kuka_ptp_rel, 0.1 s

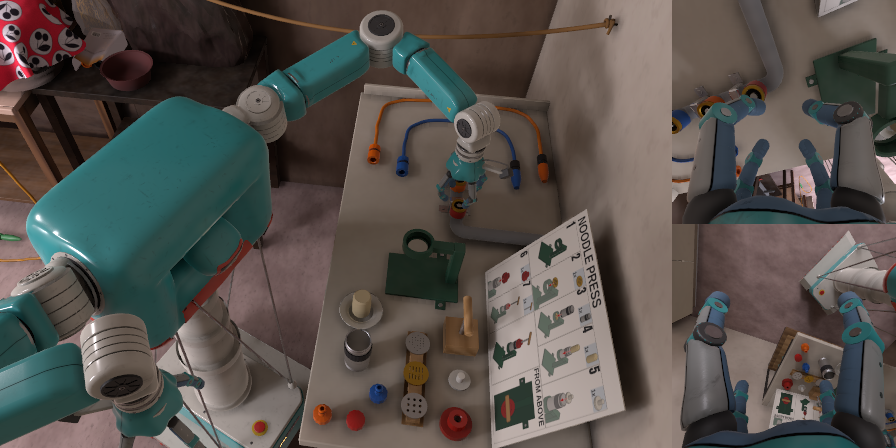R joints 127 92 -90 118 -53 102 142, 327 -329 376, 0 0 -100, 0 100 0, 126, tips 0 -73 123, 72 0 123, 0 72 123, -72 0 123. L joints 84 89 -86 97 -77 79 -17, 452 462 169, 1 0 -100, 75 -66 1, 53, tips 0 34 123, 33 0 123, 0 -33 123, -33 0 123. Torso joints 403. Base. Camera 659 -439 1147, -32 54 -78, 85 52 1

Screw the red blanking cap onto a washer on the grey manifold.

R: PTP_REL {A1 0.02, A2 0.08, A3 0.02, A4 0.13, A5 0.02, A6 -0.02, A7 0.05}
L: PTP_REL {A1 1.32, A2 -2.26, A3 -0.20, A4 2.19, A5 -0.48, A6 -0.14, A7 9.20}
L: GRIP(53.2)
